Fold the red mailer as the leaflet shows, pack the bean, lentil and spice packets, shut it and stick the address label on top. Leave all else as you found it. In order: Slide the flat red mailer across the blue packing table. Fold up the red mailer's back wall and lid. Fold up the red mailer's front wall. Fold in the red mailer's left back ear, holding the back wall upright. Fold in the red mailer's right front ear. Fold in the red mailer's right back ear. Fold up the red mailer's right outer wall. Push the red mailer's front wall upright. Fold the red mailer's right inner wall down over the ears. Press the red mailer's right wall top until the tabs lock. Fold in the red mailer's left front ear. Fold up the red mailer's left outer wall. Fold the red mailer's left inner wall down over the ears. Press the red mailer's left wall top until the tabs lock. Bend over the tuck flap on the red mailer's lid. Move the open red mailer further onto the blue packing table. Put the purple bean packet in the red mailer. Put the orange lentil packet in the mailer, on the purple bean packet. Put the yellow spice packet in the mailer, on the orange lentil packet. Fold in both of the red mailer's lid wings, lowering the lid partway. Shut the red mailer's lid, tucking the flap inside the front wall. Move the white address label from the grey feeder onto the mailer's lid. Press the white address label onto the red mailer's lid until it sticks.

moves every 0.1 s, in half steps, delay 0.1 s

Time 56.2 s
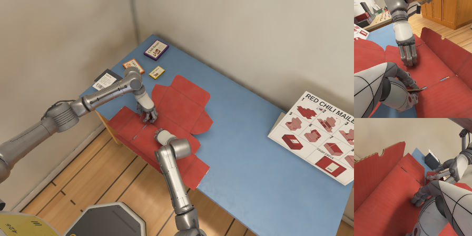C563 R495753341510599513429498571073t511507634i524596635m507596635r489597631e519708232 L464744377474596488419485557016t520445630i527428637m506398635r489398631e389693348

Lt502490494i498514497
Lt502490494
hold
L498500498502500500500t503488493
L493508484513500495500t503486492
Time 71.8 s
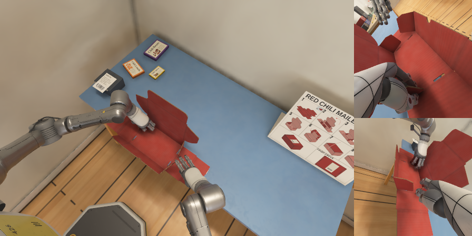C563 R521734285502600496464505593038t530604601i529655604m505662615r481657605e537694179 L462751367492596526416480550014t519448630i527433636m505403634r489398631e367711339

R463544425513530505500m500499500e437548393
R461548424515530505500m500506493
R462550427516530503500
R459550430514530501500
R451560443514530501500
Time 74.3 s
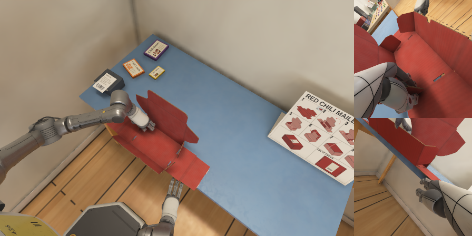C563 R502774275507597524527475593038t530604601i529655604m505663614r481657605e469735156 L462751367493596526416480550014t519448630i527433636m505403634r489398631e367711339

R504462499504496499500
R508462502505492497500m500504495
R511462506509486498500
R510462510509484498500i499500500
R506462511511482498500i500501499m500504495
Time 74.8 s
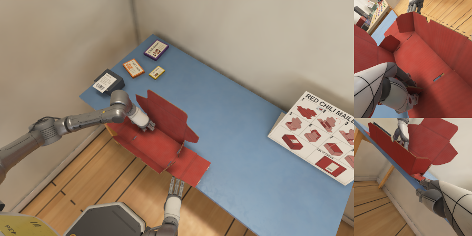C563 R504764276506595530517469594037t530604601i529651608m505662614r481656605e479731153 L462751367493596526415480550014t519448630i527433636m505403634r489398631e367711339

R497462516510484500500m500504495
R487462522508486502500i501504496m500499500e531492508
R478466528506490499500e512504519
R469472530506494499500i501506494
R479490514502500500500i500503497m502508491
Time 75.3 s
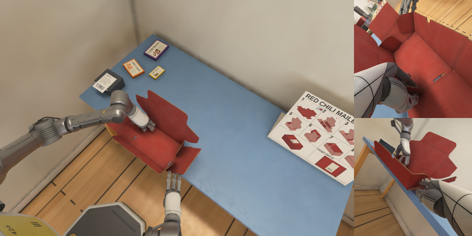C563 R500755282503593537507463593035t530604601i529654605m502657620r481656605e486730156 L462751367492596526416480550014t519448630i527433636m505403634r489398631e367711339

R504512489498506500500i500501499m503510488
R521528468496514499500m503510488
R523538458496522501500i500499501m503507490
R516526454500526500500m502505491
R506498450505528497500m501504492
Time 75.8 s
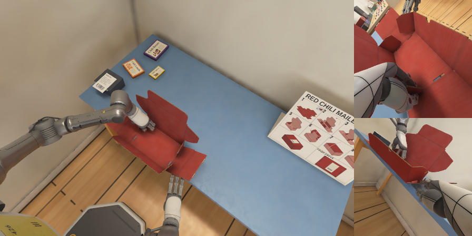C563 R504761274507594534521465591040t530604601i529655604m506666610r481657605e474732151 L462751367492596526416480550014t519448630i527433636m505403634r489398631e367711339

R501476447507528495500m499500498
R499470447507528495500m499499502
R505472464510526502500m499499503
R515478497514520511500m499498503
R522484521519516518500m500499502
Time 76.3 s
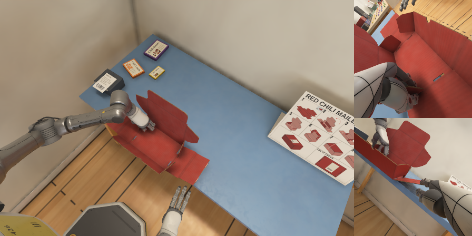C563 R506754265513590541542458580040t530604601i529655605m505666609r481657605e452732147 L462751367493596526415480550014t519447630i527433636m505402634r489398631e367711339

R526484530520516521500
R525482528520516521500
R523482527521516519500
R523484527520516521500
R524484530520514521500
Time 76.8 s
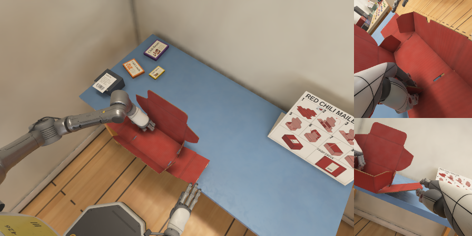C563 R513750273503583556562455564040t530604601i529655605m505666610r481657605e450737158 L462751367493596526416480550014t519448630i527433636m505402634r489398631e367711339

R518486522515512515500e501510527
R508492510e500504510
R502498502502502500500
hold
hold
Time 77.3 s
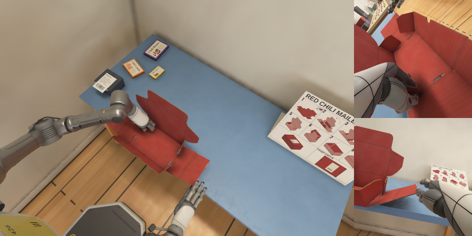C563 R515748277500579562569455557040t530604601i529655605m505666610r481657605e449738161 L462751367493596526416480550014t519448630i527433636m505402634r489398631e367711339

Rt499498503i500498502
Rt495478520i499489512m500493507r501498503
Rt487442534i498479520m501476518r503489511
Rt482407530i497470523m501460521r505479517
Rt484408513i497471518m501459516r506468519
Ri498477511m501474508r505474514
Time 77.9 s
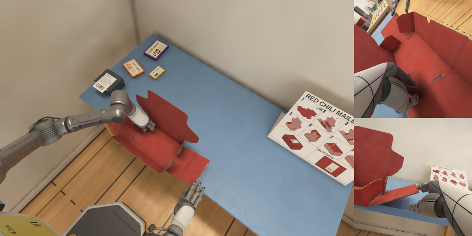C563 R515748277500579562569455557080t516535637i526629628m506634631r485641620e449738161 L462751367493596526416480550014t519448630i527433636m505402634r489398631e367711339

Rt496470495m501485503r503481508
R498500502i499493502m502490501r501488504
Ri499497501m502492500
Rm503494500
Ri499501500
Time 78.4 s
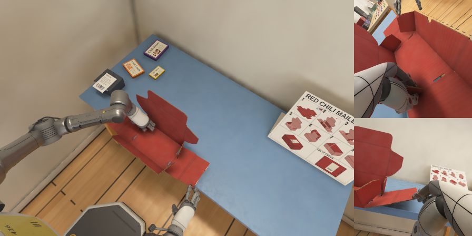C563 R515748276501578562569455556104t509490633i525610636m504612635r489613631e449738161 L462751367493596526416480550014t519448630i527433636m506402634r489398631e367711339

Re514498491
Ri499501500m504497501e541490470
Ri499501500e564484456
Rm504497501e573480454
Re576476459
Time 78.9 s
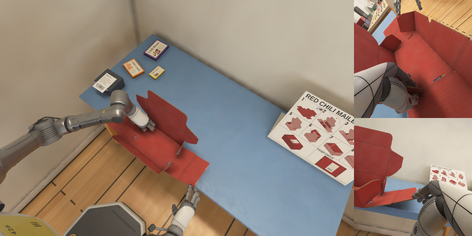C563 R515748276501579562569455556104t509490633i526612635m506612635r489613631e460735154 L462751367493596526416480550014t519448630i527433636m506402634r489398631e367711339

Ri498500500m504498500e575472463
Ri498500500e576470467
Re560476476
hold
Rm504498501
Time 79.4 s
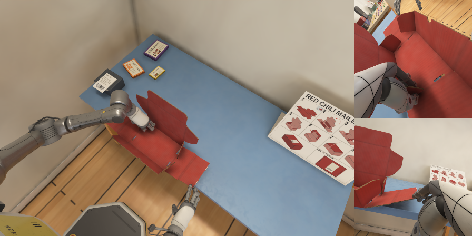C563 R515748276501578562569454556104t509490633i526613635m506612635r489613631e474730148 L462751367493596526416480550014t519448630i527433636m506402634r489398631e367711339

Ri497500500
hold
R495502503500498502500t501504501i498498501m503497500r500498500
R491510502507500508500t501507501i499495501m501495500r500495500
R487520501515500515500t502510501i500491501m501492500r500492500
R484526501519500518500t502511500i500488501m501489500r500490500
R484528501520502521500t501509499i500486500m502488500r500489500
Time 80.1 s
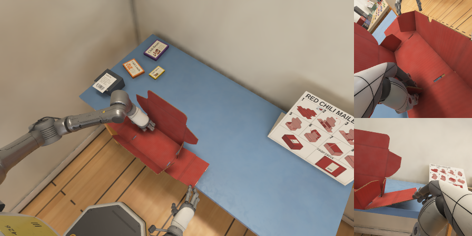C563 R514750276496573568573456552094t510499634i525609635m504609635r489607631e467731148 L462751367493596526416480550014t519448630i526433636m506402634r489398631e367711339

R484528501520502521500t500503499i499493500m502489500r500495500
R483526505519502518500t500502500i499493500m503494500r500496500
R496516520512500513500i499496501m503499501
R510506539t500506501i499494501m503498501
R519500547t500511500i498492501m503498500
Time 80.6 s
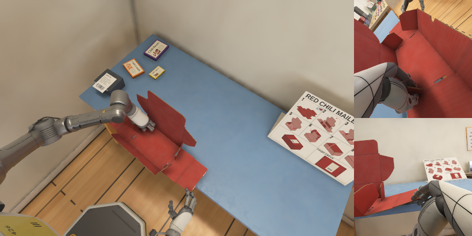C563 R513754278488561579581460543080t511505634i527602635m504601635r489598631e459735152 L462751367493596526416480550013t519448630i526433636m506403634r489398631e367711339

R521496547t501516500i498489501m503495500
R512482541t500514499i498490501m503495500
R500464531t498491500i498500500m502496501
R495454523m503499501
R496454522m503500500e539496508
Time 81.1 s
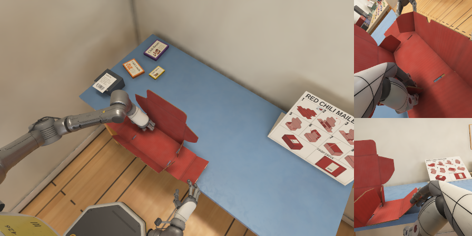C563 R516749287488561579581460543064t513515634i526594636m505596635r489597631e466736159 L462751367492596526415480549013t519448630i526433636m505404634r489398631e367711339

R497454524i498503500
R493454523
R473468523500500498500i499503499m502501500
R450482522
R434492523502502498500
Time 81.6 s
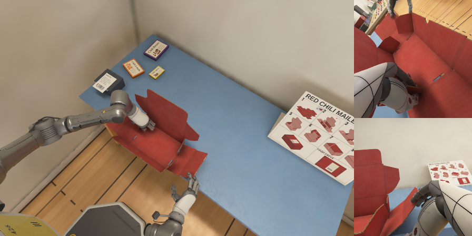C563 R512739293488561579581459543075t511506634i524598635m507597635r489597631e467738163 L462751367492596526415479549013t519448630i526433636m505404634r489398631e367711339

R434494523502502498500
R441496529i499498500
R450500533500500500500m501497500
R456502536i499497501e464510535
R460502537m501496500e475508534
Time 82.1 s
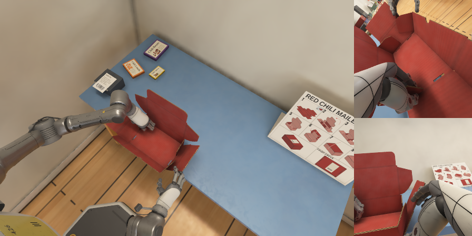C563 R496737300491560579581458541077t511506634i525598635m507599635r489597631e451741172 L462751367492596526415480549013t519448630i526433636m505404634r489398631e367711339

R480494537498498500500m501495500e519506528
R507486536496496499500e568504525
R521484537494494499500e595502524
R524486534493494496500i498502500e588498527
R518490530493494496500i498503500m504497501e568496526
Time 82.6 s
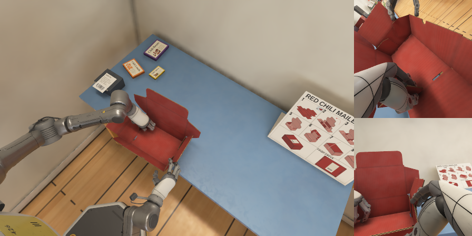C563 R495735309491563577580458544073t511506634i525593636m505596635r489597631e463742179 L463751367492596526415480549014t519448630i526432636m505404634r489398631e367711339

R515492528494496499500i498504499m504497500e550496525
R508494520i498504499
Ri498505499m505497500
R499498504500496498500
R497498504i499506499
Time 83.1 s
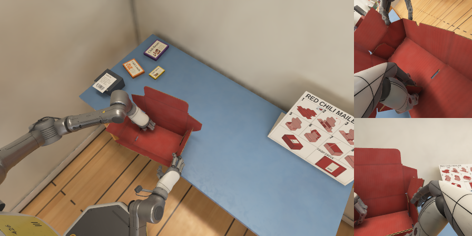C563 R498734313491566575579459546074t511506634i525594636m504597635r489597631e469742183 L462751367493596527415480549014t519448630i526432636m504404634r489398631e367711339

Ri499506499m506496500
Ri500494500
Ri500484500
hold
Ri499494500
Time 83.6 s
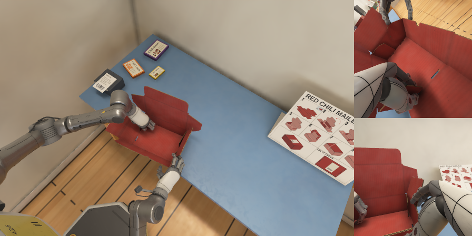C563 R498734313491566574578459546068t511506634i526584636m506596635r489597631e469742183 L462751367492596527415480549014t519448630i526432636m505404634r489398631e367711339

Ri501504501
Ri501504501m504495501
Ri501502500m503494500
Ri501501500m503492500
Ri501501500m502491499
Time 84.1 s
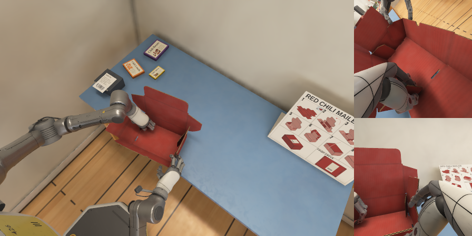C563 R498734313491566574578459546065t511506634i526579636m507596636r489597631e469742183 L462751367493596527415480549014t519448630i526432636m505404634r489398631e367711339

Rm502490499
Ri501503501m502489499
Ri502504501m502488499
Rm502488499
R497500505500496500500m502487498
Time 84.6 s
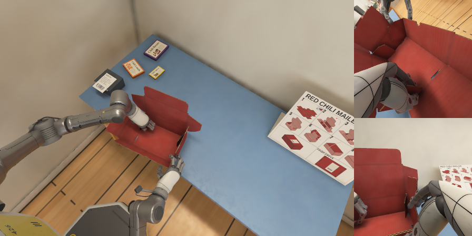C563 R498734313491566575578459546062t511506634i528576636m506593635r489597631e469742183 L462751367493596527415480549014t519448630i526432636m505404634r489398631e367711339

R502500502501488496500i502505501m501487498
R506500499502480492500i502506501m501486498
R511500498502476490500m501486498
R511498498502474488500i502507501
R511498496504474489500i502508500
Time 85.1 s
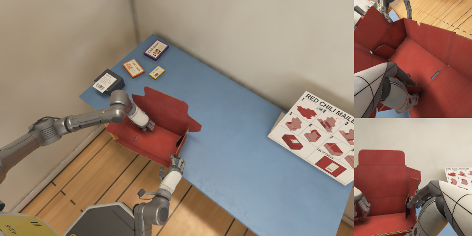C563 R500734312486566574569453555060t511506634i529576637m506589635r489597631e482738177 L462751367492596527415480549014t519448630i526432636m505404634r489398631e367711339

R509498496504476489500
R509498496502476490500i501506500
R511498494502476490500i500504500m502493498
R513498495502476488500m502495499
R511498496502476488500i501502500m502500500
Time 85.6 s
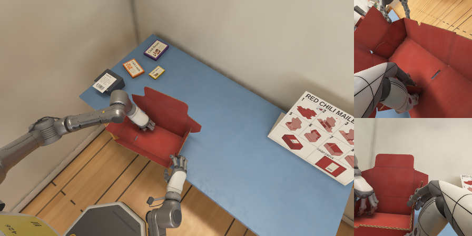C563 R503734311477566572550445567058t511506634i531580637m506581634r489597631e500729172 L462751367492596527415480549014t519448630i526432636m505404634r489398631e366711339

R513496499503474486500m501503501
R516496499504472482500i502501500m501505501
R520496502502470480500m501506501
R520496502503470478500i501500500m501506501
R520496504503470478500i501500500
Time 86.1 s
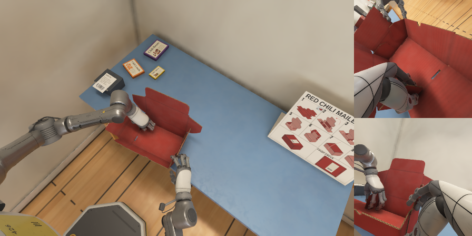C563 R507734310470568567522437574059t511506634i533580637m507582634r489597631e520714172 L462751367492596527415479549013t519448630i526432636m505404634r489398631e367711339

R518496504502470480500i501499500m500505501
R518496504502470480500i501499500
R520498504502470480500i501499500
R520498510500470482500i501499500m500504501
R523500517497470483500i501499500
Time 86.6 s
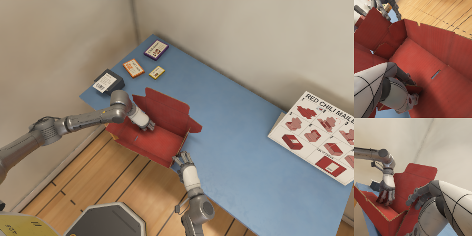C563 R512734311466572560489433574060t511506634i535579637m507585635r489597631e535697180 L462751367492596527415479549013t519448630i526432636m505404634r489398631e367711339

R524500521495470483500
R524500521495470483500i501499500
R524500523495470485500i501499500
R522502523495470485500i501498500
R513502517496480489500m500503500
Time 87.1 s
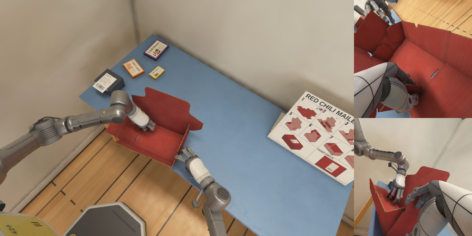C563 R518734315462578549459438567061t511506634i540580637m507586635r489597631e544683196 L463751367492596527415480549014t519448630i526432636m505404634r489398631e367711339

Ri500497500
Ri500497500m499503500
Ri500497500
Ri501498500
R498500500i501499500
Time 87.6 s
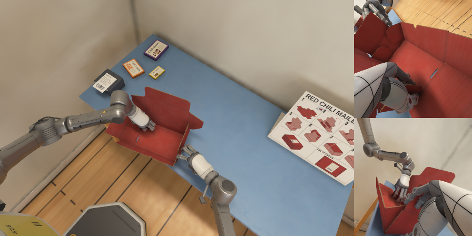C563 R519734316462580546453440565062t511506634i542579637m506588635r489597631e545681198 L463751367492596527415480549014t519448630i526432636m505403634r489398631e367711339

R499500496498496500500i502499500
R497500493500494500500i492486499m505505501
R497500493500494500500m505504500
R498502491i494489498
R497502493500496500500
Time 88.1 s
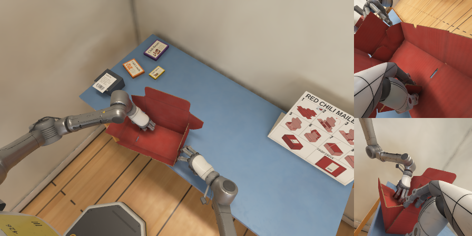C563 R519734314460580545451440563057t511506634i536566636m510592635r489597631e545680198 L463751367492596526415480549014t519448630i526432636m505403634r489398631e367711339

R497502493500494500500
R499500494498494500500
R499500496
R498498498500498498500
hold
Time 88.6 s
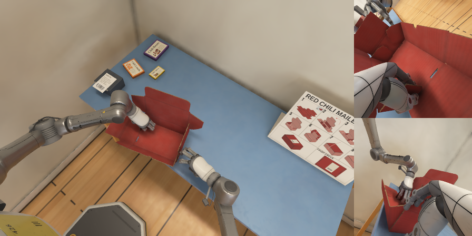C563 R519734312459580543449440562057t511506634i535565635m510592635r489597631e546680198 L463751367492596526415480549014t519448630i526432636m505403634r489398631e367711339

R498500502
Rt501507500i499506501m496496500r500492500
R502500509t501504500i491524501m496499500r500495500
R507500518500498500500t500499499i492529500m497504500r500501500
R510502522t499495500i494523500m498508500
